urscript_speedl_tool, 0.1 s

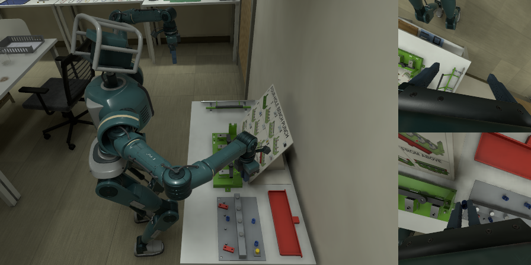R 153 889 702, 5 100 3, 49 0 -87, 14. L -162 649 1318, 0 100 0, -19 0 98, 110. Base. Camera 1007, -3 67 74, 100 4 0

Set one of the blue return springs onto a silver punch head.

speedl(in_tool([0.052, -0.208, -0.033, 0.02, 0.12, 0.01]), a=5) # right
rq_move(246) # right
speedl(in_tool([0.000, 0.000, 0.000, 0.00, 0.00, 0.00]), a=5) # left
rq_move(0) # left
set_base([0.000, 0.000, 0.00])
